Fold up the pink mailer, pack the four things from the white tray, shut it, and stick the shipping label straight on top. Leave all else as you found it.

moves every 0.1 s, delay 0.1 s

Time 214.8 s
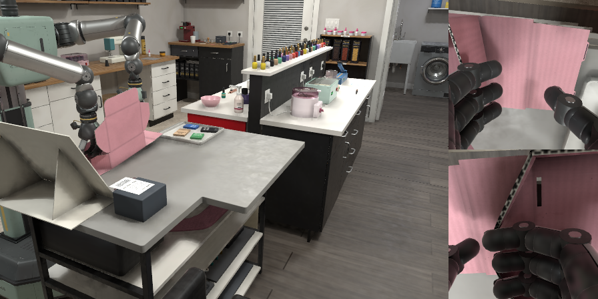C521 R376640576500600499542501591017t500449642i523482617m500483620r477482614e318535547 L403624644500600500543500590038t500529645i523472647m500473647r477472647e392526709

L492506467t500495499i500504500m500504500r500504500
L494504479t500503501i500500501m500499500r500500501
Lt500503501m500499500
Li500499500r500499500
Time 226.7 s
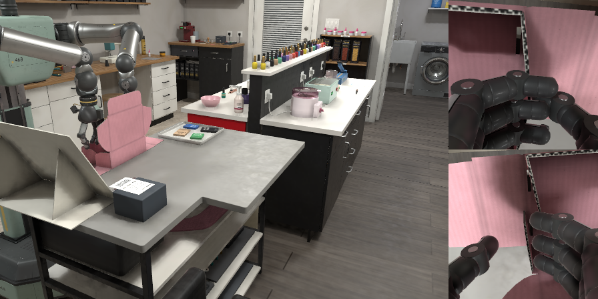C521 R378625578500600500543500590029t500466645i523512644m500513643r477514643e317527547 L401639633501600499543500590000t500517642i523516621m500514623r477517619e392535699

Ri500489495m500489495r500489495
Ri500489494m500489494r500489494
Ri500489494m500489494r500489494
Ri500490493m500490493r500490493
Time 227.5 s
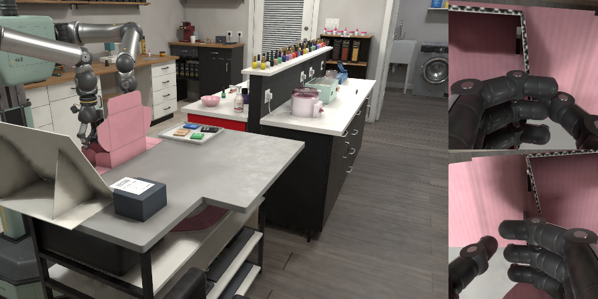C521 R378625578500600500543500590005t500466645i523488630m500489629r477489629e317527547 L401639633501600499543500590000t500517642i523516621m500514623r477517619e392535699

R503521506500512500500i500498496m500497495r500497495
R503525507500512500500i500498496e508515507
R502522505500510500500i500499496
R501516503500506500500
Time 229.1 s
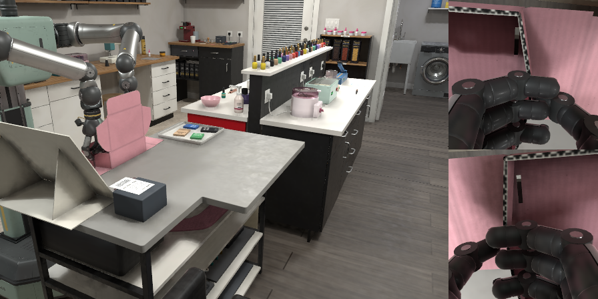C521 R379638580501600499544501590001t500466642i523483621m500485623r477481615e321535550 L401640633501600499543500590000t500517642i523517620m500514623r477517619e392535699

Rt500519497
Rt500519496
Rt500518495r500508509 L499508500
Rt500518494r500508508
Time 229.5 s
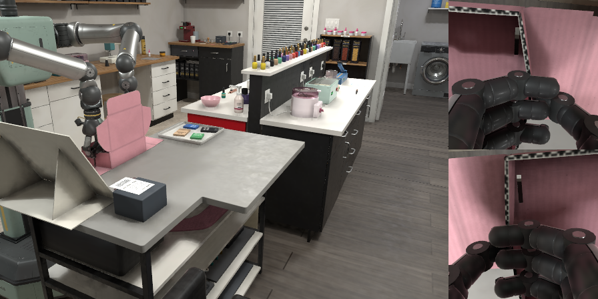C521 R379638580501600499543501590000t500482640i523485621m500486623r477483616e321535550 L401640633501600499543500590000t500517642i523517620m500514623r477517619e392535699

Rt500518494
hold
hold
hold
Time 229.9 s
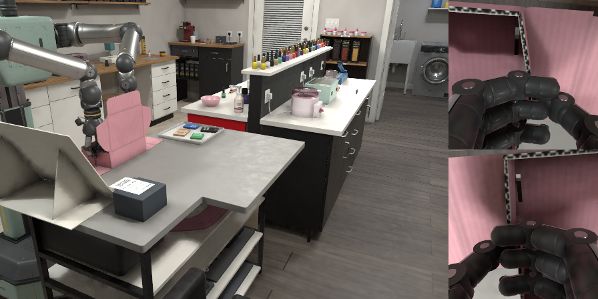C521 R379638580501600499543501590000t500487641i523486622m500489624r477486617e321535550 L401640633501600499543500590000t500517642i523517620m500514623r477517619e392535699

hold
R498510500501500501500
hold
hold
R498511499 L499503500
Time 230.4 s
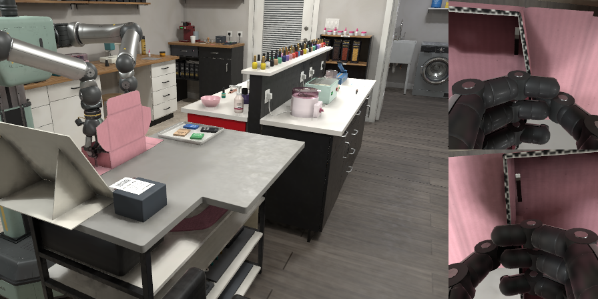C521 R379638580501600499543501590000t500487641i523486622m500489624r477486617e321535550 L401640633501600499543500590000t500517642i523517620m500514623r477517619e392535699

R498512499 L499497500
L500490501t500495500i500499502r500499503
L501483502r500501501
L501476503t500495499r500502499e499483504
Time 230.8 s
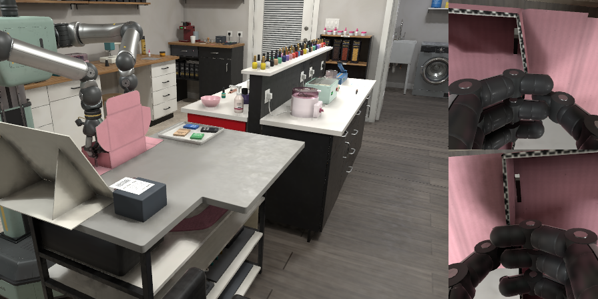C521 R379638581501600499543501590000t500487641i523486621m500489624r477486616e321535550 L401634634500600500543500590000t500517644i523514624m500513624r477514624e392533700

L501475504
L501484503t500494498i500501499r500501499
L500495501
hold
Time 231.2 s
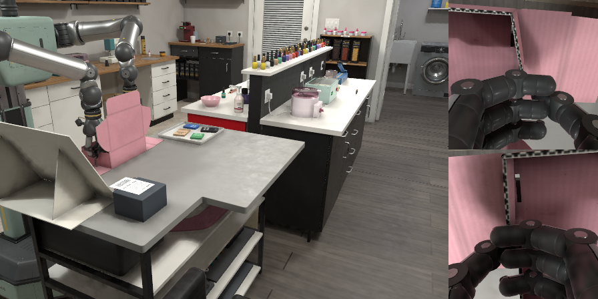C521 R379638581501600499543501590000t500487641i523486621m500489624r477486616e321535550 L401629635500600500544500590000t500517644i523515623m500513624r477515623e392528702

Lt500495498
Lt500496499
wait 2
L500501499
hold
L500500499
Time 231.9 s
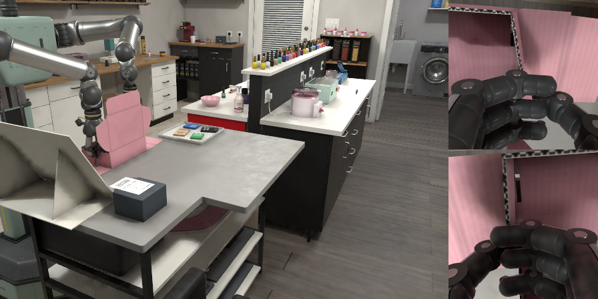C521 R379638581501600499543501590000t500487641i523486621m500489624r477486616e321535550 L401629635500600500543500590000t500518644i523515623m500513624r477515623e392528702

hold
hold
L499497508496500501500t500502501i500469523m500472522r500469523
L499494516492500502500t500505500i500464523m500467522r500464523
L500493521491500503500t500508500i500465518m500465519r500466518
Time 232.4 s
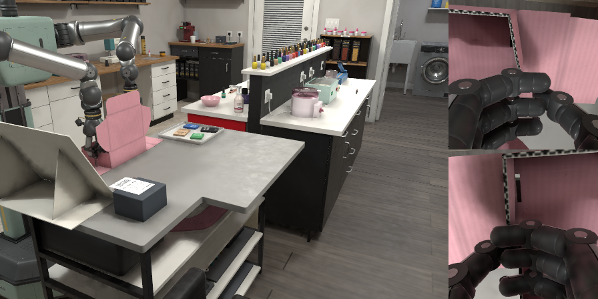C521 R379638581501600499543500590000t500487641i523486621m500489624r477486616e321535550 L401627638499600494543506590005t500519645i523496641m500496640r477496641e392528710

L500493519491500503500t500511500i500479506m500478506r500479506
L500493518491500503500t500512500i500484502m500483502r500483502
L499493519491500502500t500512500i500485501m500485501r500485501
L499494519491501502500t500512499i500486500m500486500r500485500
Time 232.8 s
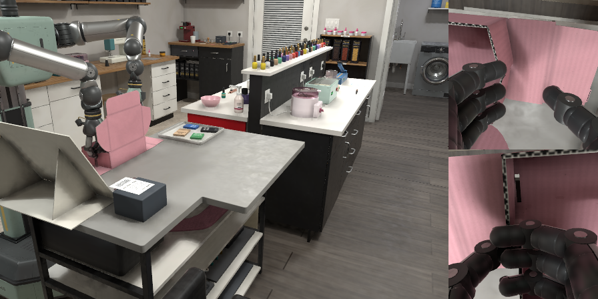C521 R379638581501600499543501590000t500487641i523485621m500489624r477486616e321535550 L401624647495598479543521588047t500533645i523469647m500469647r477469647e391529729

L500495519491501503500t500511500i500488500m500488500r500488500
L500503519492500503500i500492500
L500511520493500503500t500505500
L500516520494501503500
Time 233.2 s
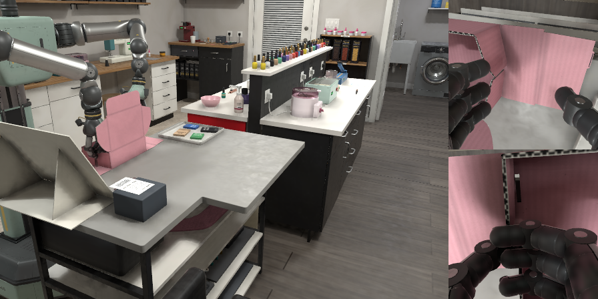C521 R379638581501600499543501590000t500487641i523485621m500489624r477485616e321535550 L401625655491595469542532585064t500541645i523460646m500460646r477460647e386533744

L501515519494501502500e490508525
L501516520493500502500
L501515520493500503500
L501515520494500503500
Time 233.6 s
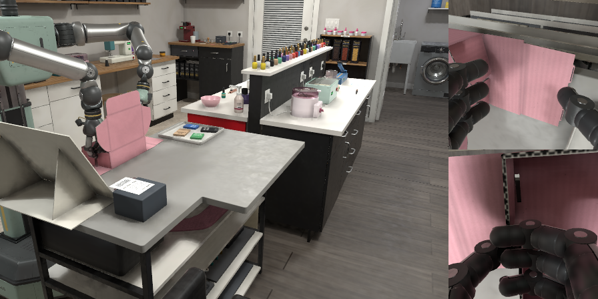C521 R379638581501600499543501590000t500487641i523485621m500489624r477486616e321535550 L401632664487591460542542581066t500542645i523459646m500459646r477460647e381538755

L501513518494501502500
L500509511
hold
hold
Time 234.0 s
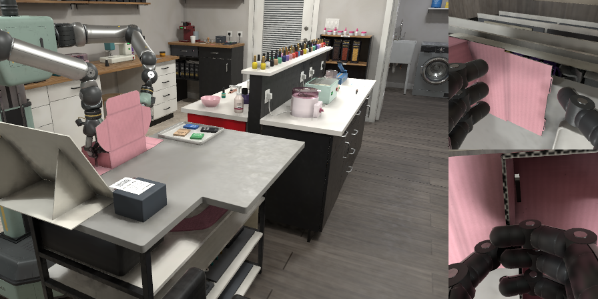C521 R379638581501600499543501590000t500487641i523485621m500489624r477485616e321535550 L402636669485588455541547578066t500543645i523459646m500459646r477460647e378540760

hold
hold
L501514496
L501528493
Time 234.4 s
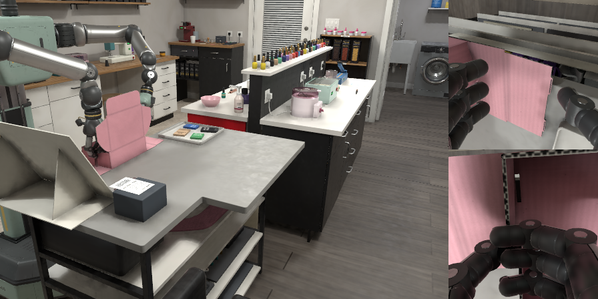C521 R379638581501600499543501590000t500487641i523485621m500489624r477485616e321535550 L402640668485588455541547578066t500543645i523459646m500459646r477460647e379541759

R497511499 L500531493
L499525494
L497516492500500500500
L494509488
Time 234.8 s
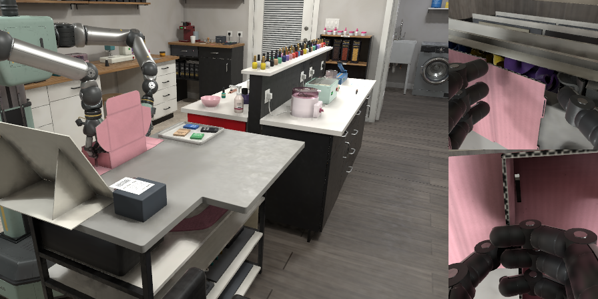C521 R379638581501600499543501590000t500487641i523485621m500489624r477485616e321535550 L401649666485588455541547578066t500543645i523459646m500459646r477460647e381546755

L493504484e505501490
L492500483e505499490
L494493487
L496488492
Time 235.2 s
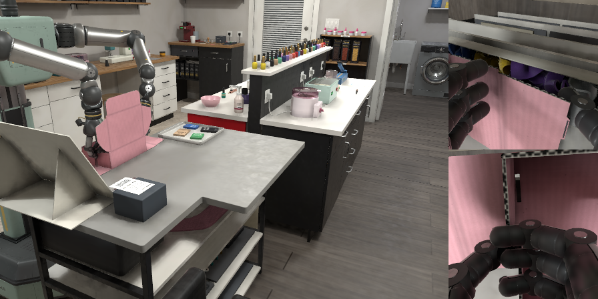C521 R379639581501600499543501590000t500487641i523485621m500489624r477485616e321535550 L398649659485588455541547578066t500543645i523459646m500459646r477460647e383546751

L499484496
L501481497
L501479495
L501478493
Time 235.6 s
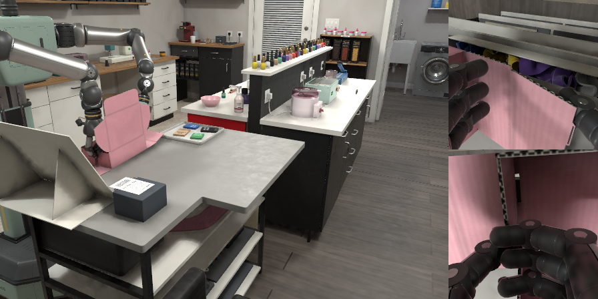C521 R379639581501600499543501590000t500488641i523485621m500489624r477484615e321535550 L398642658485588455541547578066t500543645i523459646m500459646r477460647e383543752

L501476490t500499500
L499476488
L498475484
L496477481e507488489
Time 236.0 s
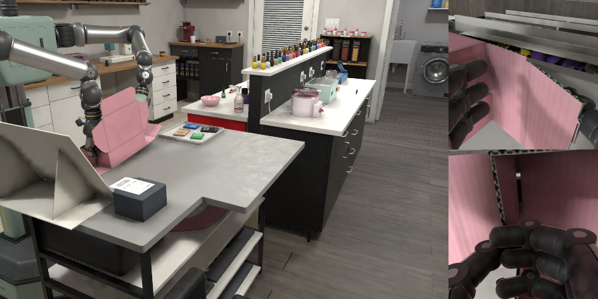C521 R379639580501600499544501590000t500488641i523485621m500489624r477483614e321535550 L399630652485588455541547578066t500543645i523459646m500459646r477460647e384540751

L494479478
L493480475
L491484473
L491488474t500498500
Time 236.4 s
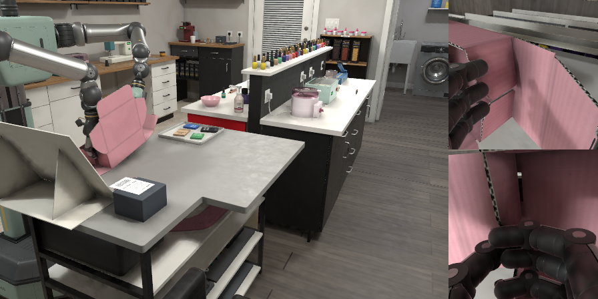C521 R379639580501600499544501590000t500488641i523484620m500489624r477482613e321535550 L396623644485588455541547578068t500545645i523459646m500459646r477460647e387536744

Rt500503497i500501503r500501504 L493493482t500496500
Ri500500503 Lt500494500
hold
Rt500506497i500504506r500503506 L499500499t500495500
